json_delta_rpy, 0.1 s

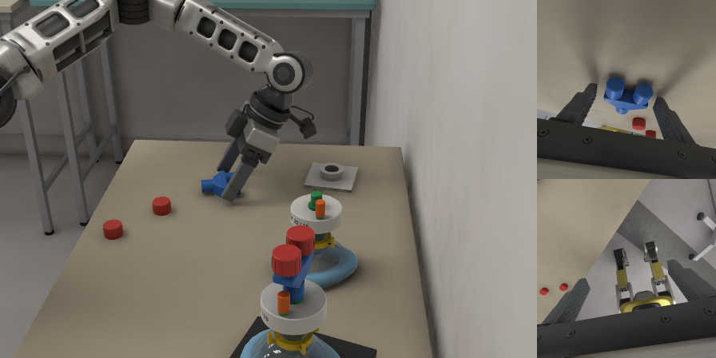R 341 19 275, 0 0 -100, 0 -100 0, 110. L 235 526 21, -30 -40 -86, 80 -60 0, 80. Base. Camera 1017 -137 604, -62 60 -50, 70 71 -1

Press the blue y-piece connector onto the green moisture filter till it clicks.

{}
